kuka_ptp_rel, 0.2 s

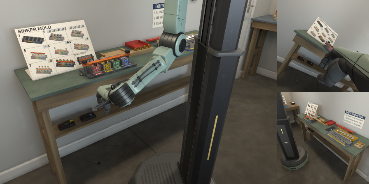R joints -45 -6 83 -53 -106 115, 386 45 865, 12 -36 -93, 28 -88 38, 26, tips 20 34 149, 31 78 150, 8 79 150, -13 48 80. Torso joints 832. Base. Camera 319 900 1420, -9 -87 -49, -99 11 -1

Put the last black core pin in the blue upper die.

GRIP(26.3)
SET_base({forward -17.1, left 0.0, turn_left -0.01})
